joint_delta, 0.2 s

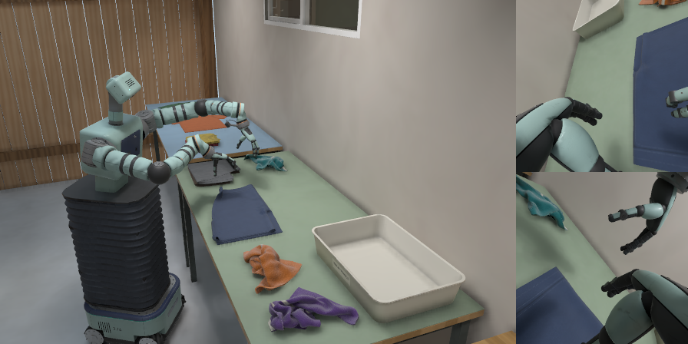R joints 85 29 -64 98 63 -84 80, 546 78 161, 20 5 -98, 83 52 19, 81, tips 13 -11 103, 18 88 105, 4 90 105. L joints 98 55 -71 74 114 -91 53, 626 189 228, -25 7 -97, -93 25 26, 81, tips 13 10 103, 18 -89 104, 4 -90 106. Torso joints 214. Base. Camera 1120 -1729 939, -21 90 -38, 98 21 -3

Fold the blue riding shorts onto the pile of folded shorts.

R522498496505593387642500t500500500i500501499m500500500 Lt500500501i500500500m500500500 B500500500
